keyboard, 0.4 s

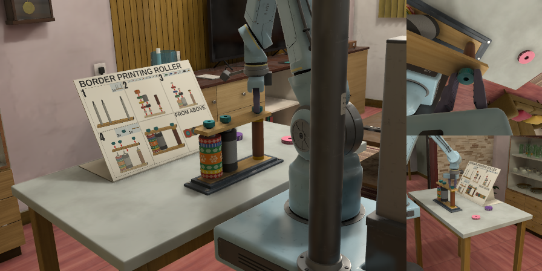R 136 315 1280, 0 100 0, 14 0 99, 28. Base. Camera 489, -2 30 96, 100 5 0

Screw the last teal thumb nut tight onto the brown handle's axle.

> d4 s1 e20 x10
